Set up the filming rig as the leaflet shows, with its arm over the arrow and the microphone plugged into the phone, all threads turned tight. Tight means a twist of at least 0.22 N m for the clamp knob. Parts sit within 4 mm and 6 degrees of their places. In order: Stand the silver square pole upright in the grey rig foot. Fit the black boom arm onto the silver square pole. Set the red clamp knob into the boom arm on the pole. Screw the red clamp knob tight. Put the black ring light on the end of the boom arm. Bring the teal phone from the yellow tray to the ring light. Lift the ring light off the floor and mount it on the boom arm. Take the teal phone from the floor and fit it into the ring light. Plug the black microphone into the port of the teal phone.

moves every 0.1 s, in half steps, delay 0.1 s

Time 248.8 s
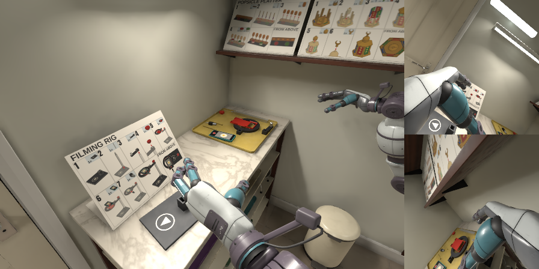C532 R646594470412538528528495596119t521486652i530630654m506630655e745675419 L505580335511529595594527481119t521513652i530370654m506370654e588664249

hold
B501501500
B502503500
B504507500
B506511500
B509515500
B511518500
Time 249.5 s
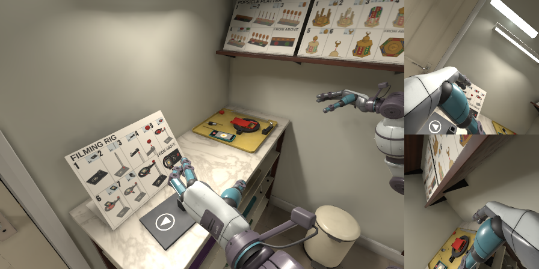C532 R643594470412538528528495596119t521486652i530630654m506630655e740675418 L502580334511529595594527481119t521513652i530370654m506370654e583664248

B513521500
B515524500
B517527500
B518530500
B519532500
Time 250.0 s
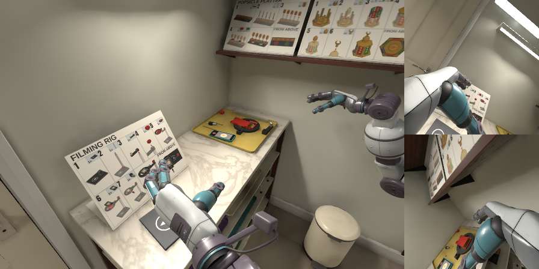C532 R628594468412538528528495596119t521486652i530630654m506630655e725675417 L487580333511529595594527481119t521513652i530370654m506370654e567664247

B520534500
B522536500
B523537500
B523538500
B524539500
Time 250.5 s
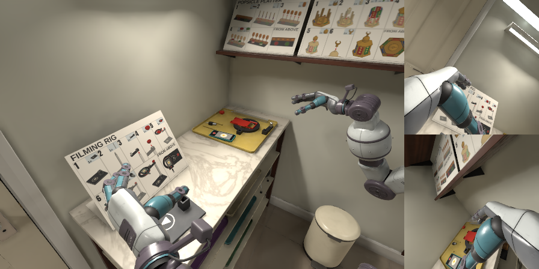C532 R606594466412538528528495596119t521486652i530630654m506630655e703675415 L465580331511529595594527481119t521513652i530370654m506370654e545664244

B524540500
B524540500
B524540500
B524540500
B524539500
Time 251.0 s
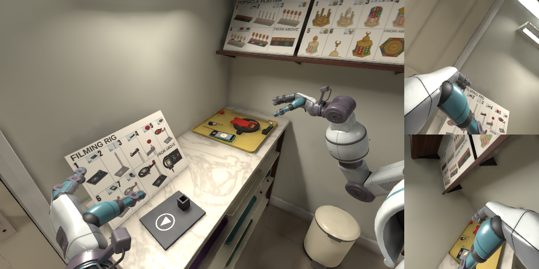C532 R582594464412538528528495596119t521486652i530630654m506630655e678675412 L440580328511529595594527481119t521513652i530370654m506370654e521664242

B523537500
B522535500
B520534500
B519532500
B518530500
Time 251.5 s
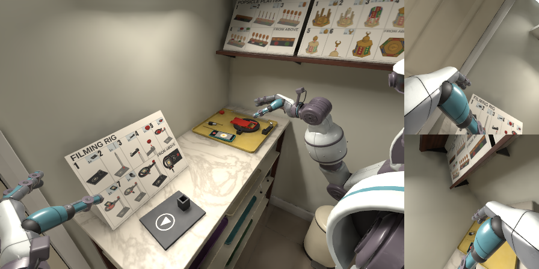C532 R559594461412538528528495596119t521486652i530630654m506630655e656675410 L418580326511529595594527481119t521513652i530370654m506370654e499664239

B517527500
B515524499
B512520499
B510517500
B509514501
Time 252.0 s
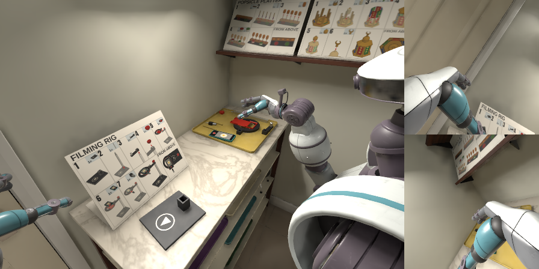C532 R544594460412538528528495596119t521486652i530630654m506630655e642675408 L403581325511529595594527481119t521513652i530370654m506370654e485664238

B507511500
B504508500
hold
hold
hold
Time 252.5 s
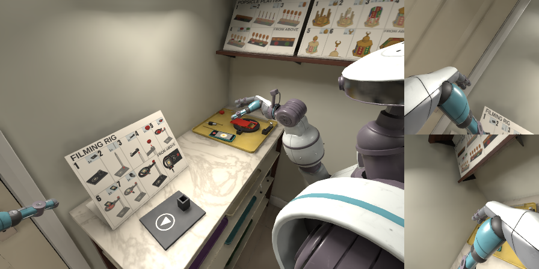C532 R539594459412538528528495596119t521486652i530630654m506630655e638675408 L398581324511529595594527481119t521513652i530370654m506370654e481664238

hold
hold
hold
hold
hold
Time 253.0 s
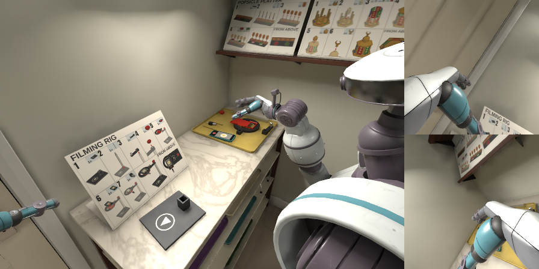C532 R539594459412538528528495596119t521486652i530630654m506630655e638675408 L398580324511529595594527481119t521513652i530370654m506370654e481664238

hold
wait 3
Ri501500500m501500500
Ri503500500m502500500
Rm503500500
Ri503501500
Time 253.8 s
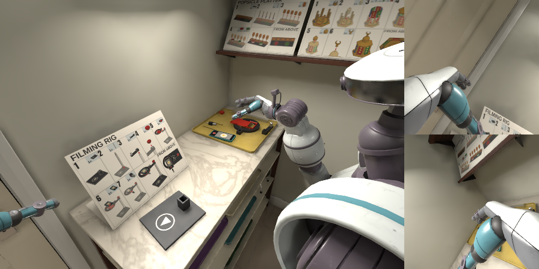C532 R540594459412538528528495596119t521486652i532629654m507630655e638675408 L398580324511529595594527481119t521513652i530370654m506370654e481664238

hold
hold
hold
R504500509497500496500i500497501m500499500 L502502502497502505500
R510500522495502493500t500504501i500493501m500496500 L502506502492504512500
R518502539491502487500t500507501i500490501m500492500 L505508503486510523500
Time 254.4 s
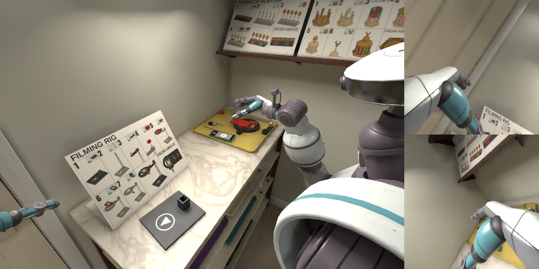C532 R540594460412540527528496596119t521486652i534629654m509630655e638674410 L399581324511530595594529480119t521513652i530370654m506370654e481663237

R525508554486504480500t500510501i500490500m500490500 L505508505482516532500
R531512567483504473500t500510501i500491500m500489500e506450564 L505506505477520539500
R533518579480506469500t500510500i500490500m500490500e511444567 L505508505473524542500
R539524588480508469500t500511500i500490500m500489500e516446560 L505506505471528542500
R542528592482508471500t500511500i500489500m500489500e520452549 L505508505471530542500
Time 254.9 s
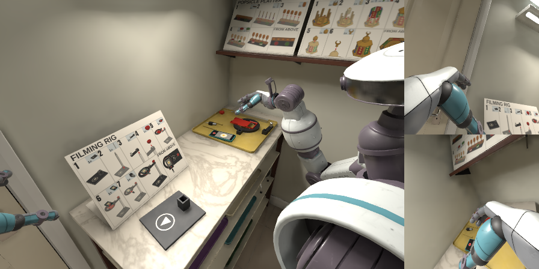C532 R548598477424561524532503595091t522501654i534612655m509614654e640662424 L400584325513553584575550457119t521514652i530370654m506370654e474655231

R543532596485506474500t500510500i500489500m500489500e526458540 L505508507473534540500
R545536597487506476500t500510500i500489500m500489500e529462533 L508508509473536538500
R545538595492508479500t500510500i500489500m500489500e533470524 L505506507472538534500
R544540593497508482500t500510500i500489500m500489500 L505508507471538532500
R544542593503510483500t500509500i500489500m500489500 L505508505475536527500
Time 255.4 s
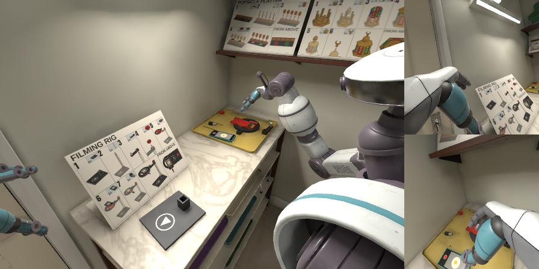C532 R560608503441578520539507592058t522517653i534594655m509597655e648653432 L402587326514577562537554424119t521514652i530370654m506370654e463640227

R544544593507510484500t500509500i500494500m500489500 L505508505480532522500
R544546591510510486500t500510500i500494500m500495500 L505508505485522515500
R543546589512510486500t500509500m500495500e535488502 L505506503491514508500
R541548588509512482500t500506499i499494499m500496499e526484507 L502504502496506503500
R539548586504514479500t500500499i500499500m500499500e511478514 L500502500498502500500
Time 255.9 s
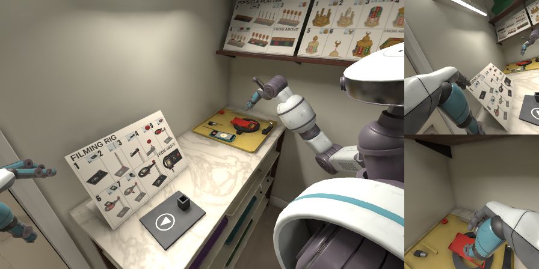C532 R572620528454584528547496588033t522531654i534583655m509585655e656649434 L403589326513587547511546412119t521514652i530370654m506370654e458632226

R532544583496514478500t500501500m500499500
R529542578489514476500t500508499i500497499m500497499
R523538567483514473500t500500501i500501500m500499500
R519532555478512472500t500501500i500499500
R513524546475510474500t500497501i500502501
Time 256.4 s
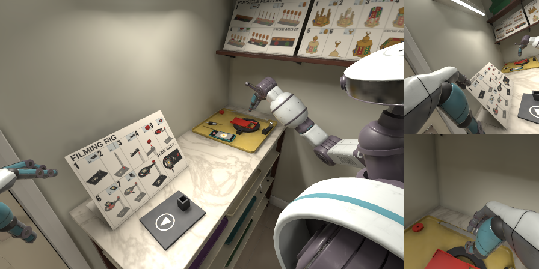C532 R581631548477595523556493583026t522535653i534581654m509582654e648639443 L403590326513587547511546412119t521514652i530370654m506370654e458631226

R509522539473510475500t500499500i500501500
R506522533475508478500
R508520529480506481500
R506518523487504486500
R505512515492502491500
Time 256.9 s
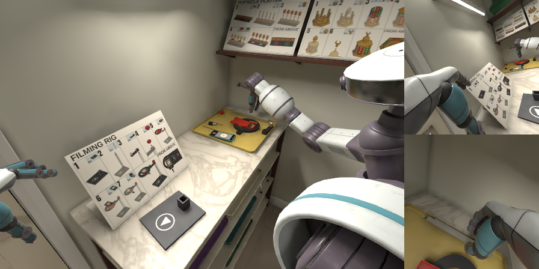C532 R585637556498600502561500579029t521533653i534583654m509582654e636627450 L403590326513587547511546412119t521514652i530370654m506370654e458631226

R503506507
hold
hold
hold
hold
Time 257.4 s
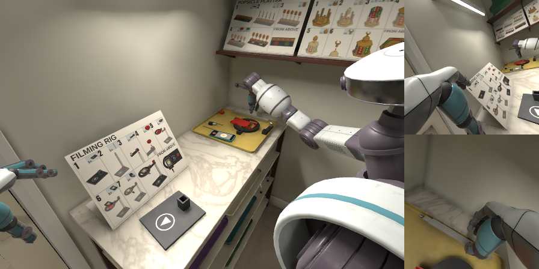C532 R586638558500600500561500579029t521533653i534583654m509582654e635627451 L403590326513587547511546412119t521514652i530370654m506370654e458631226

R502502510506504497500
R506504521511510492500
R509506535515516485500
R511508545519520482500
R510514541519520482500
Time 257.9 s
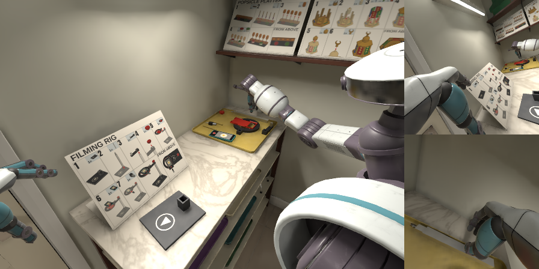C532 R588639565509599509569487571029t521533653i534583654m509582654e631624452 L403590326513587547511546412119t521514652i530370654m506370654e458631226

R508520529516514487500
R503526516509508492500
R499528504
R498524498
R498518498e506506497
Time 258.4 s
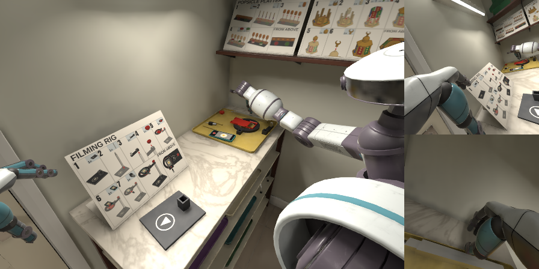C532 R589645569517597515573478565029t521533653i534583654m509582654e627625451 L403590326513587547511546412119t521514652i530370654m506370654e458631226

R491510496e502502500
R482508493
R474508491
R468506490t500495501
R465506486t501493502
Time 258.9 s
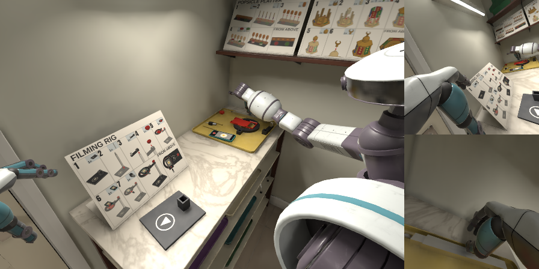C532 R585646567516597515573478565023t521539652i534583654m509582654e625625451 L403590326513587547511546412119t521514652i530370654m506370654e458631226

R465504486t501491502
R467504488t501490502
R474504491t501489502
R487498494t501490501
R496488499
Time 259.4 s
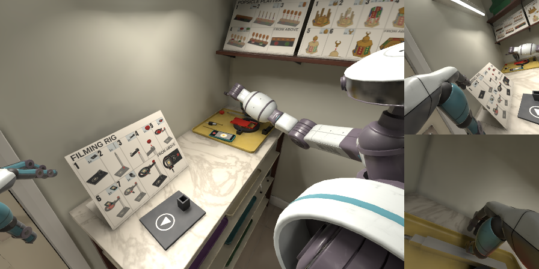C532 R578646565517597515573477565028t521534653i534583654m509582654e621625451 L403590326513587547511546412119t521514652i530370654m506370654e458631226

R498476498498496502500t501491501
R495468493495492505500t500495501
R487470484488484510500t500501500
R475478476483478516500t499506499
R471488475481476518500
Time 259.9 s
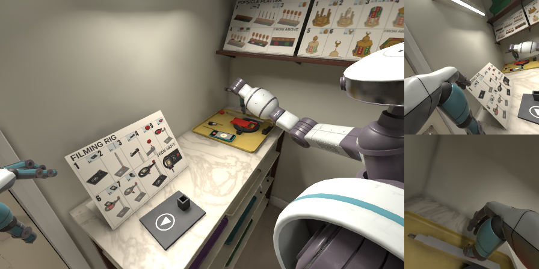C532 R575639561508599509566488574034t522529654i534583654m509582654e623624451 L403590326513587547511546412119t521514652i530370654m506370654e458631226

R474492479483478516500e513498502
R483496487488486510500t500502500
R493498493495494505500
R498500498498498502500
hold
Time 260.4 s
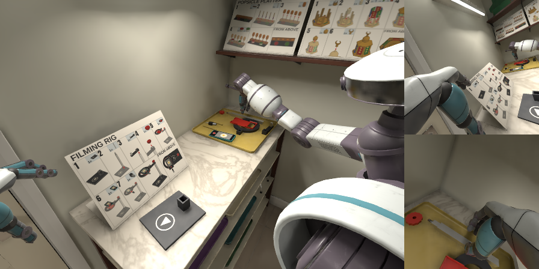C532 R571639558500600501558499581030t521533653i534583654m509582654e625625451 L403590326513587547511546412119t521514652i530370654m506370654e458631226

hold
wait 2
R493512505
R486524511498502502500
R480538514
R480544514500504500500
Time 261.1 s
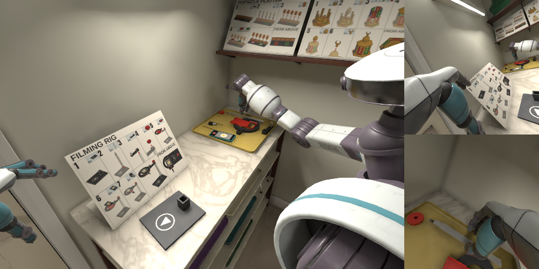C532 R569642559499600500559501581030t521533653i534583654m509582654e621624451 L403590326513587547511546412119t521514652i530370654m506370654e458631226

R488544510
R495536505
R500528500
R500520500
R500508500
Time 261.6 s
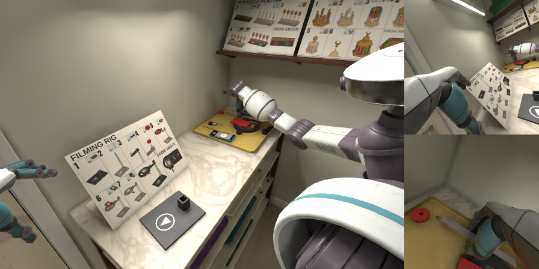C532 R566651561499600500560500580029t521533653i534583654m509582654e619626450 L403590326513587547511546412119t521514652i530370654m506370654e458631226

hold
Rt500501500i500499500m500499500
Rt500505500i500496500m500495500
hold
Ri500495500m500495500
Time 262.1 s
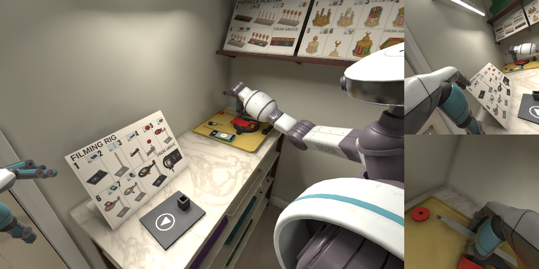C532 R567651561499600500560500580025t521536653i534582655m509579655e619626450 L403590326513587547511546412119t521514652i530370654m506370654e458631226

Rt500505500i500494500m500501500
Rt500505500i500494500
R498508498t500504500i500493500
Rt500499500i500492499
Rt500499500i499490499
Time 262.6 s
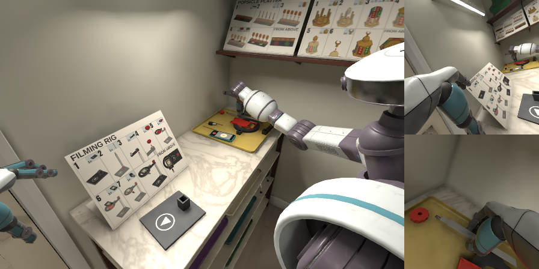C532 R567651561500600501560499580019t522540654i534579656m509580655e619627450 L403590326513587547511546412119t521514652i530370654m506370654e458631226

Rt500502499i499494498
Rt501514496i498490496m500494498
Rt502526491i497484494m500488495
Rt503532488i497479493m499485494
R498502498
R498492498i496479492
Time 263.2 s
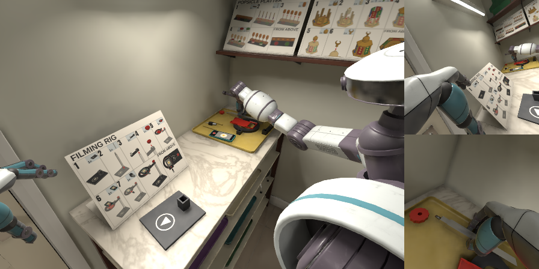C532 R567651561500600501560499580014t521543653i535577656m509578654e619627450 L403590326513587547511546412119t521514652i530370654m506370654e458631226

R496476499
R498462500t505530488i496481493
R500458500
R502466500
R500478500
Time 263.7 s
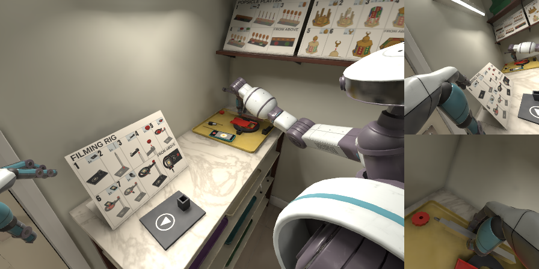C532 R566644561499600500560500580014t520543653i533576655m508578654e619623451 L403590326513587547511546412119t521514652i530370654m506370654e458631226

hold
hold
R500498500
hold
hold
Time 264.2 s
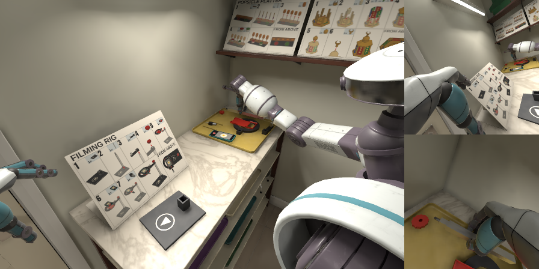C532 R566642561499600500560500580014t520543653i533576655m508578654e618623452 L403590326513587547511546412119t521514652i530370654m506370654e458631226

hold
R496490489504496501500
R492476477511490502500
R484462458519480504500e556538485
R476450439525472505500e574548480
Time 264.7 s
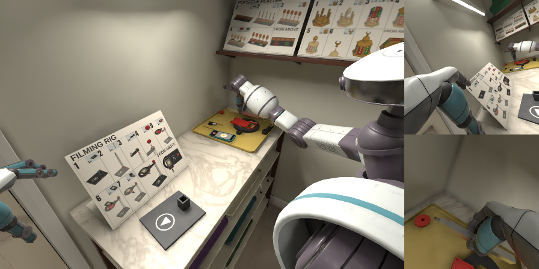C532 R565639558498600506556496583014t520543653i533576655m508578654e625628450 L403590326514587547511546412119t521514652i530370654m506370654e458631226

R471446420532466506500e580554473
R462448409534464506500e578554469
R459450400532466506500e567544469
R456456396528468507500e554538471
R454456397520470508500t507530488m499486494e540528476
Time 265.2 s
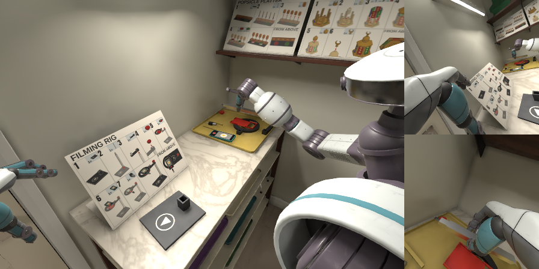C532 R555625536487594533530472591014t520543653i533576655m508578654e643640443 L403590326514587547511546412119t521514652i530370654m506370654e458631226

R454462397512472508500e527522483
R454462399502472512500e516516487
R454468399492470514500
R455468401487468517500
R455472401485468517500
